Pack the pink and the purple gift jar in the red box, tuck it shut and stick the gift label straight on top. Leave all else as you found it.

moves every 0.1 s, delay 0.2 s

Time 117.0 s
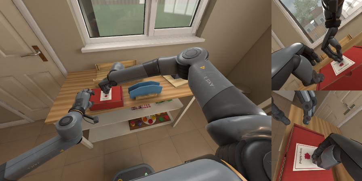C545 R447620366500600500404500530000t516542623i524551624m506550624r487552621e549541327 L429605342495577564508564424034t517478623i526428625m506428624r485428621e375576223

R501502496 L465489504494507500500e495456488
R501499493 L475492503496505500500e498470494
R502495489 L485495502498503500500e499484497
R503495485 L493498501
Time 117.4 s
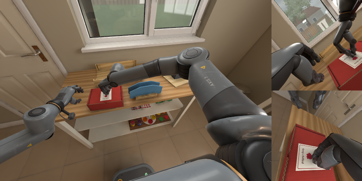C545 R448619364500600500404500530000t516542622i524551624m506550624r487552621e550540327 L414600343502582558499558418034t517478623i526428625m506428624r485428621e372556218

R503498484
R502504487
R501507491
R501508495
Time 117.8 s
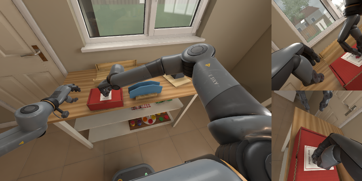C545 R449618358500600500405500530000t516542622i524551624m506550624r487552621e552538327 L412599343502582557499557418034t517478623i526428625m506428624r485428621e372554217

R500505498
R501505499
hold
hold
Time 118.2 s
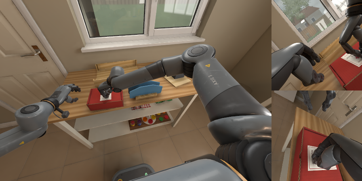C545 R449619357499600500404499530000t516542622i524551624m506550624r487552621e553538327 L412599343502582557499557418034t517478623i526428625m506428624r485428621e372554217

R501502499t502510496i500494497m500499499r500502500
R501497500t501498499i500505500m500509501r499509501
R505488502t501484501i502519502m500515501r499517501e505488498 L500500500
R511479505500502500500t501479502i502519501m500519502r498519500
R521475508500504500500i501516500m500514500r499512499
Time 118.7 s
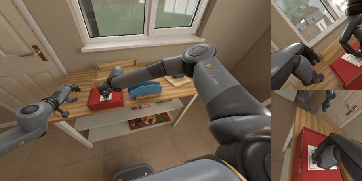C545 R450617357500600500405500530009t517536623i525561625m506560624r486563622e554537326 L412600343502582557499557418034t517478623i526428625m506428624r485428621e372555217

R530474511500505500500t500490500m500509500r499506499
R535473513500505500500
R537475514500506499500
R536477513500506499500e527486489
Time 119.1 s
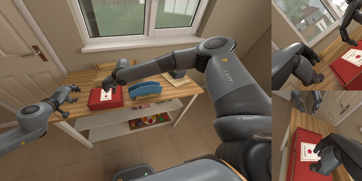C545 R463606362500600500407500537034t517522623i526572625m506572625r485572621e565530324 L412600343502582557499557418034t517478623i526428625m506428624r485428621e372555217

R531479511500505500500e523487489
R523484508500503500500
R515491505499502499500
R507496503
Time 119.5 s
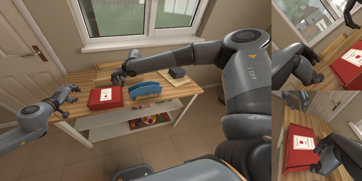C545 R474598366500600500410500543034t517522623i526572625m506572625r485572621e575526319 L412600343502582557499557418034t517478623i526428625m506428624r485428621e372555217

R501498501500501500500
hold
hold
hold
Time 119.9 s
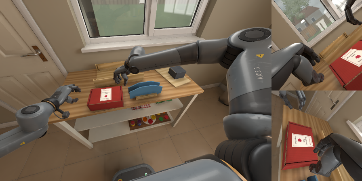C545 R476597367500600500410500544034t517522623i526572625m506572625r485572621e576525319 L412600343502582557499557418034t517478623i526428625m506428624r485428621e372555217

hold
hold
hold
hold
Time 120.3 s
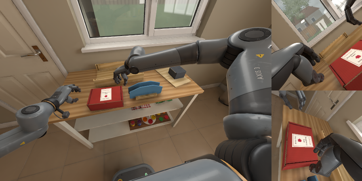C545 R476597367500600500410500544034t517522623i526572625m506572625r485572621e576525319 L412600343502582557499557418034t517478623i526428625m506428624r485428621e372555217

hold
hold
hold
hold
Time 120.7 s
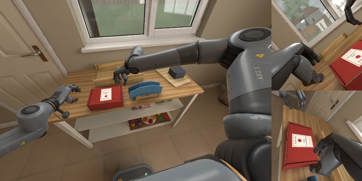C545 R476597367500600500410500544034t517522623i526572625m506572625r485572621e576525319 L412600343502582557499557418034t517478623i526428625m506428624r485428621e372555217

done
